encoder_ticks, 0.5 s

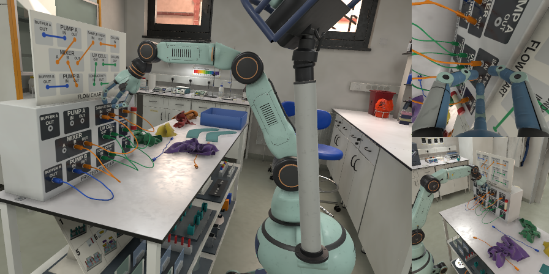R joints -4 12 68 0 51 13, 645 46 288, 61 5 -79, 79 -17 59, 26, tips 0 -13 142, 21 12 147, -22 12 147. Torso joints 145. Base. Camera 10 928 455, 27 -93 -25, -95 -29 8
2000,2185,2822,2045,2627,2192,26,0,-13,142,21,12,147,-22,12,147,145,0,0,2048

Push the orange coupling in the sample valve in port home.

2006,2058,3120,2102,2233,2396,32,0,-23,146,21,12,147,-21,12,147,145,0,0,2048
